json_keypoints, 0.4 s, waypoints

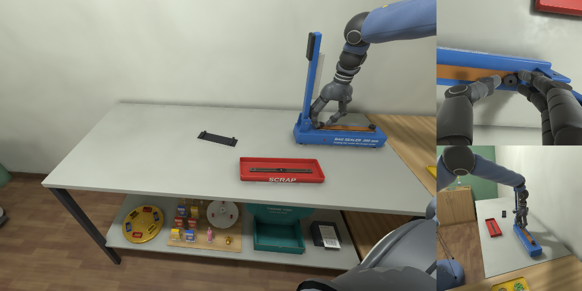R 600 -749 101, 2 4 -100, 44 90 5, 32, tips 0 -28 177, 15 27 178, -15 27 178. Camera 131 -44 591, 69 -32 -65, -42 -91 0
{"arm": {"points": [597.6, -754.5, 221.3, 589.1, -772.5, 100.2, 611.7, -726.0, 102.8], "thumb": [0.0, -27.7, 176.6], "index": [15.2, 26.6, 178.1], "middle": [-15.2, 26.5, 178.0]}}

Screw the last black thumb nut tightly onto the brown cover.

{"arm": {"points": [599.5, -755.6, 221.2, 612.2, -774.0, 100.6, 593.1, -726.4, 102.2], "thumb": [0.0, -27.6, 176.9], "index": [15.2, 26.8, 178.0], "middle": [-15.2, 26.7, 177.9]}}
